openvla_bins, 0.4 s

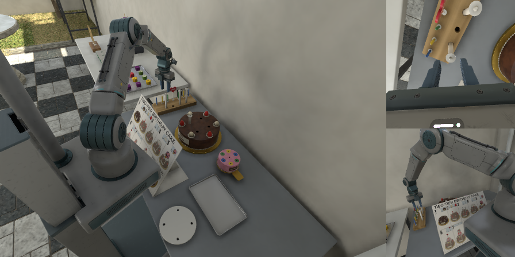R -171 -246 1238, -6 71 70, 84 41 -35, 36. Base. Camera 882, 6 -71 -70

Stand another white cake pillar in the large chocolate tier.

127 139 139 128 127 127 83 128 128 128
